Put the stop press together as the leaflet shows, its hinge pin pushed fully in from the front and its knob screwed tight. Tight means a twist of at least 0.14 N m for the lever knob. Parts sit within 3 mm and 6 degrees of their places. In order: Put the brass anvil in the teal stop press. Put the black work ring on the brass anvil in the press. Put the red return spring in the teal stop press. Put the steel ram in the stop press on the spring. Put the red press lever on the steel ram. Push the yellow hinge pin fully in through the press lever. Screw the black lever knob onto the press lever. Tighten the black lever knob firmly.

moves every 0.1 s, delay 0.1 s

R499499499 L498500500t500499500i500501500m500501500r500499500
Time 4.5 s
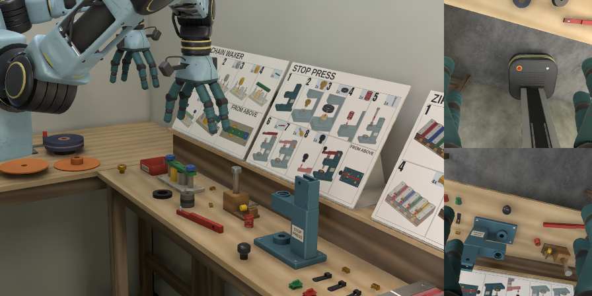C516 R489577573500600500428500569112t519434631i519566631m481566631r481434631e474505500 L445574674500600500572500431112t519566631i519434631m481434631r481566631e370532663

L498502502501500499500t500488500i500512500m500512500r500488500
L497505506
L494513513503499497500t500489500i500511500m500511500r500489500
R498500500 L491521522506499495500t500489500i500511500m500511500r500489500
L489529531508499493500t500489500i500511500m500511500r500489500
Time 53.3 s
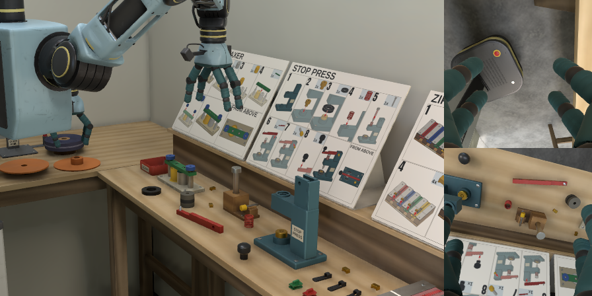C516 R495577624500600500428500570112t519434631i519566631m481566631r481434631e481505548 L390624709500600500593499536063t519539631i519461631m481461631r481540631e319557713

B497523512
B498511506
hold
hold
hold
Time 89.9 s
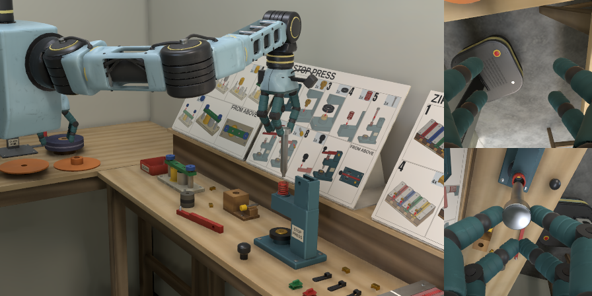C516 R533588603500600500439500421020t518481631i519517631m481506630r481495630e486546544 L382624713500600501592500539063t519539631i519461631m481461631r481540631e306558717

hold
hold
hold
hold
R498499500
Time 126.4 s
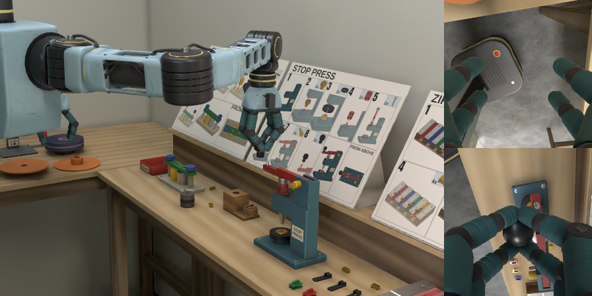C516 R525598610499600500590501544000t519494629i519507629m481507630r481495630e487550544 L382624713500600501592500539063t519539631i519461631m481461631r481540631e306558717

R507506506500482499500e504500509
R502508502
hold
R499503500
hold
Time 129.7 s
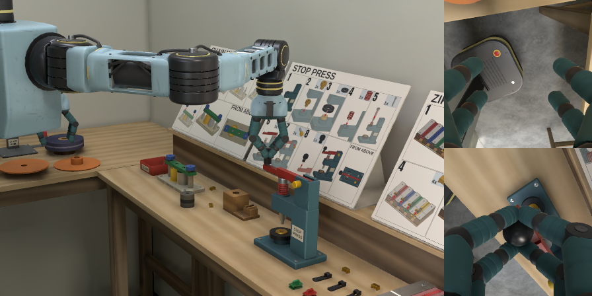C516 R529604614500600500599500487000t519494629i519507629m481507630r481495630e489551548 L382624713500600501592500539063t519539631i519461631m481461631r481540631e306558717

R498499500500571500500
R498499500500571500500
R499499499500571500500e500497500 Le501500501
R499499499500572500500
R499498499500572500500
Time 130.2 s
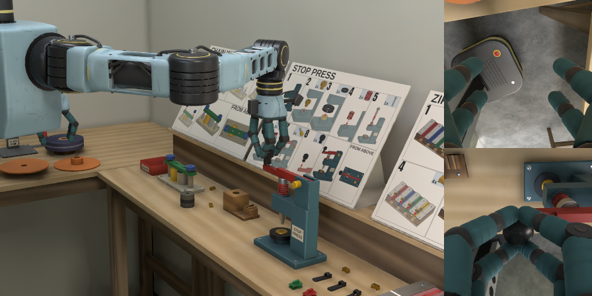C516 R529604614500600500542500409000t519494629i519507629m481507630r481495630e489551548 L382624713500600501592500539063t519539631i519461631m481461631r481540631e306558717

R499499499500572500500
R499499500500572500500
R499499500500571500500
R499499500500571500500
R498499499500571500500
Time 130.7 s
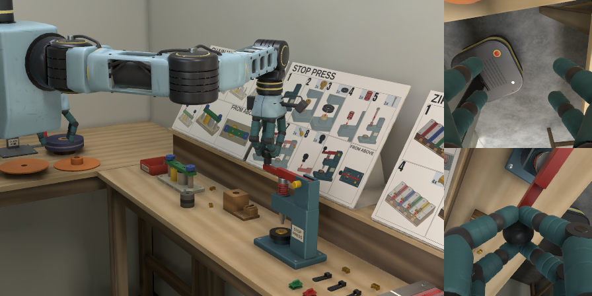C516 R529604614500600501446501416000t519494629i519507629m481507630r481495630e489551548 L382624713500600501592500539063t519539631i519461631m481461631r481540631e306557717

R498499499500572500500
R499499499500572500500
R499499500500572501500e501498501
R499499500500571501500
R499499500500571501500
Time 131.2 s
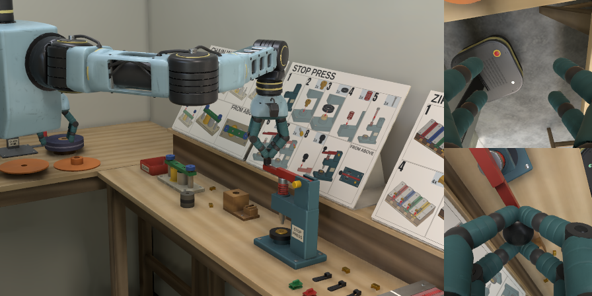C516 R529604614500600500400500501000t519494629i519507629m481507630r481495630e488551548 L382624713500600501592500539063t519539631i519461631m481461631r481540631e306557717

R499499499500571500500
R499499499500572500500
R499499499500572500500
R498499500500572500500r500517491
R498499500500572500500t500504498i500491496m500489495r500510494
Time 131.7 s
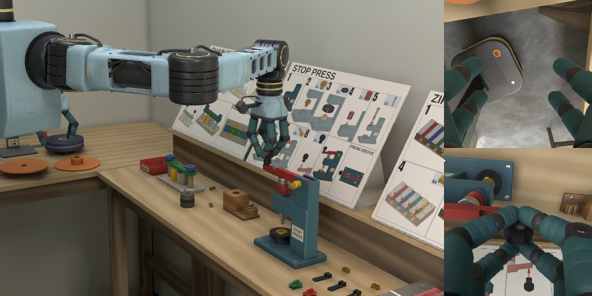C516 R529604614500600500448500585000t519494629i519507629m481507630r481495630e489551548 L381624713500600501592500539063t519539631i519461631m481461631r481540631e306557717

R499499500500568500500t500495501i500502500m500501499r500498499
R499500500500549500500t499490502i500509502m500509501r500489501
R500501500500524500500t499489502i500511502m500511501r500488501
R500501500500487500500t499490501i500511501m500511501r500488501e501497502 Le501500501
R500500500500458500500t500496501i500507501m500506501r500492501
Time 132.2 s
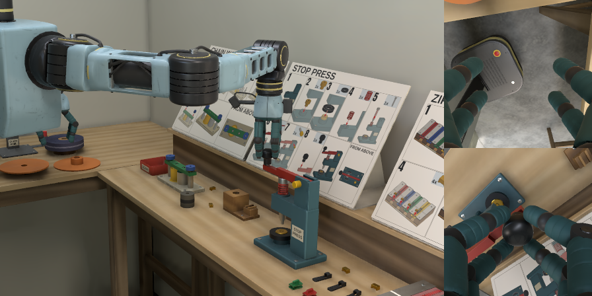C516 R529604614500600500516500599014t518484631i519514631m481515631r481486631e489551548 L381624713500600501592500539063t519539631i519461631m481461631r481540631e306557717

R499499499500438500500t501500500i500502500m500501500r500498500
R499499499500430500500t500502500i500499500r500501500
R499499499500428500500
R499499500500427500500m500499500
R499500500500427500500
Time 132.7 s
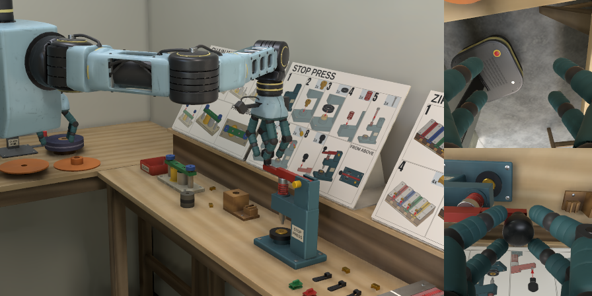C516 R529604614500600500435500576018t518483631i519518631m481518631r481482631e489551548 L381624713500600501592500539063t519539631i519461631m481461631r481540631e306557717

R499500500500427500500
R499499499500427500500
R499499499500427499500
R499499499500427499500e500497500 Le501500501
R499500499500427499500
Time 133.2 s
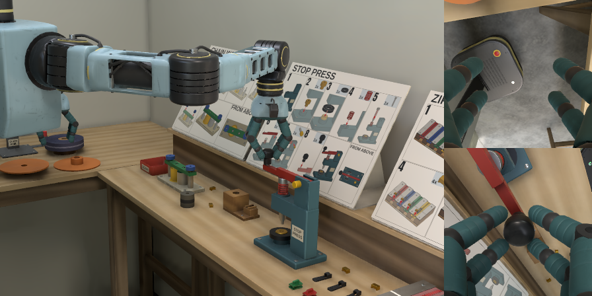C516 R529605614500600500401500484018t518483631i519517631m481517631r481483631e489551548 L381624713500600501592500539063t519539631i519461631m481461631r481540631e306557717

R499499499500427500500
R499499500500427500500
R499499500500427500500
R499499500500427500500
R499500499500427500500
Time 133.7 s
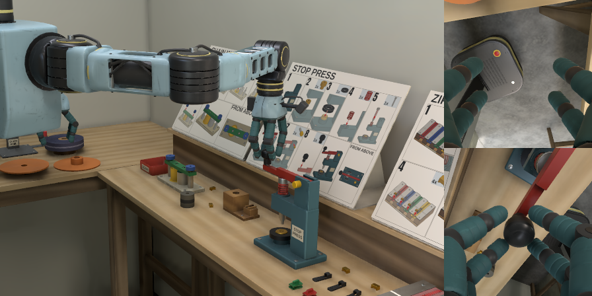C516 R529604614500600500463500407018t518483631i519517631m481517631r481483631e489551548 L381624713500600501592500539063t519539631i519461631m481461631r481540631e306557717

R499499499500428500500
R499499499500428499500
R499499499500427499500
R499500499500427500500
R499499500500427500500e501498500
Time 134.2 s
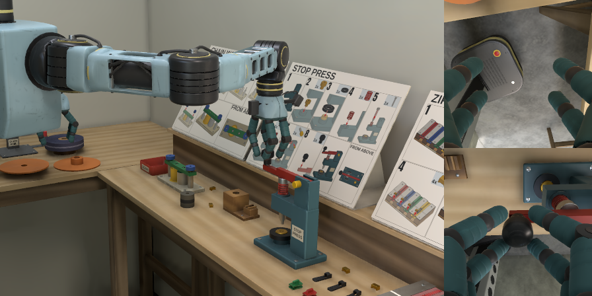C516 R529604614500600500560500420018t518483631i519517631m481517631r481483631e489551548 L381624713500600501592500539063t519539631i519461631m481461631r481540631e306557717

R499499500500427500500 Le501503500
R499499500500427500500
R499500499500427500500e501499500
R499499499500427500500t500505500i500495500m500495500r500505500
R499499499500427500500
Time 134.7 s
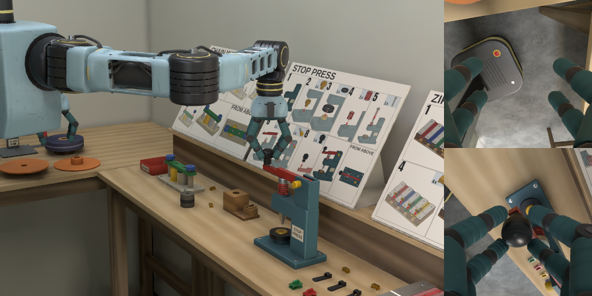C516 R529604614500600500599500511017t518483631i519517631m481517631r481483631e489551548 L381624713500600501592500539063t519539631i519461631m481461631r481540631e306557717

R499500499500431500500t500505500i500495500r500505500
R499500500500450500500t500506500i500495500m500495500r500505500
Rt500500499i500495500m500495500r500505500
R499499500500490500500t500498500i500495500m500495500r500501500
Ri500495500m500501500
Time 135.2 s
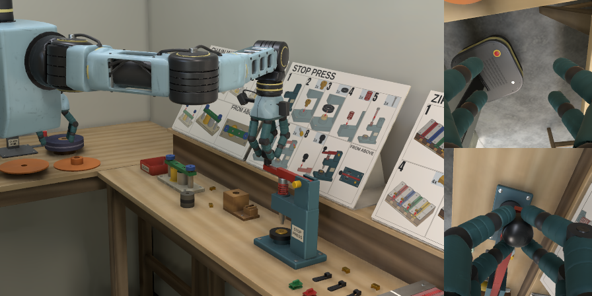C516 R529605614500600500566500575004t519490631i519510631m481510631r481489632e489551548 L381624713500600501592500539063t519539631i519461631m481461631r481540631e306557717

Rt500499500m500499499r500502499
Rt500505498i500493496m500492496r500510496
Rt500510495i500486492m500485493r500517492
Rt500513494i500482489m500481490r500522489
R499499499500512500500i500483491m500483492
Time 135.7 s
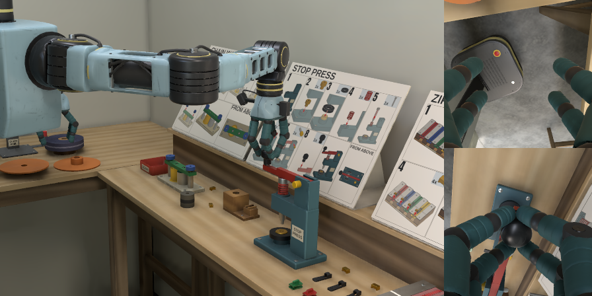C516 R529605614500600500565500576000t519491629i519506630m481506629r481491630e489551548 L382624713500600501592500539063t519539631i519461631m481461631r481540631e306557717

R499499499500534500500r500518491
R499499499500555500500r500518491
R499499500500567500500
R499499500500571500500
R498499500500573500500e500497501 Le501500501
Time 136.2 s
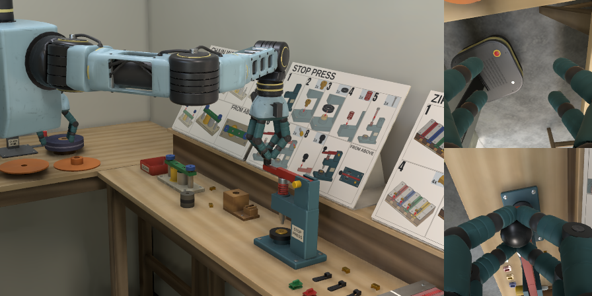C516 R529605614500600500596500527000t519493629i519505630m481505629r481492630e489551548 L382624713500600501592500539063t519539631i519461631m481461631r481540631e306557717

R498499499500573500500
R499499499500573500500
R499499499500573500500
R499499500500573499500
R499499500500573499500
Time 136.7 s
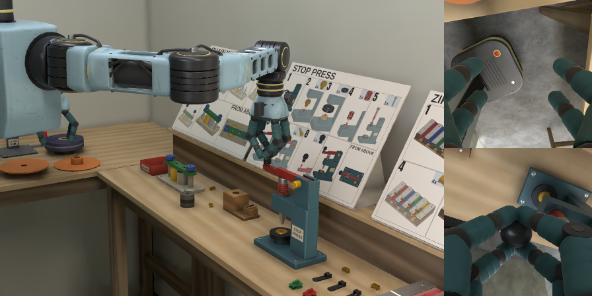C516 R529605614500600500573500432000t519493629i519505630m481505629r481492630e489551548 L381624713500600501592500539063t519539631i519461631m481461631r481540631e306557717

R498499500500573499500
R498499500500573500500
R498499499500573500500
R499499500500573500500
R499499500500573500500e500497501 Le501500501
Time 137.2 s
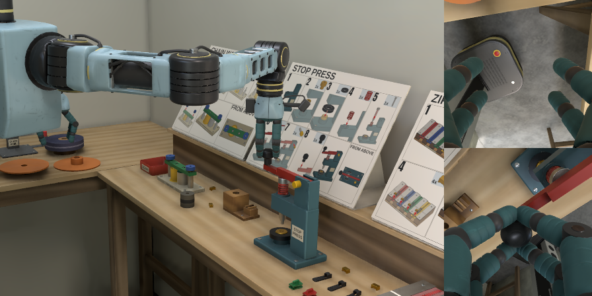C516 R529605614500600500479500402000t519493629i519505630m481505629r481492630e489551548 L382624713500600501592500539063t519539631i519461631m481461631r481540631e306557717

R499499499500573500500
R499499499500573499500
R499499499500573500500
R499499500500573500500
R499499500500573500500
